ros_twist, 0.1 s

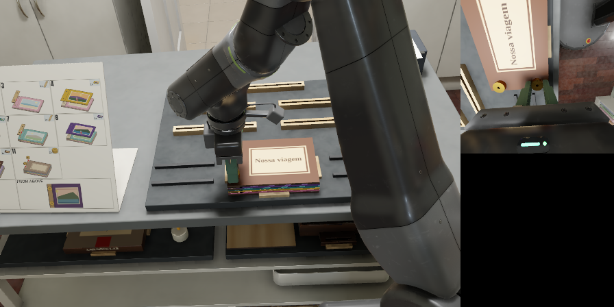R 424 256 948, 0 0 -100, -100 3 0, 24. Base. Camera -198 222 1586, 72 4 -69, -2 -100 -8

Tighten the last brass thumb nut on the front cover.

twist: {linear: {x: 0.001, y: 0.001, z: 0.000}, angular: {x: -0.04, y: 0.06, z: -2.20}}
gripper: {position: 0.000}
cmd_vel: {linear: {x: 0.000, y: 0.000}, angular: {z: 0.00}}
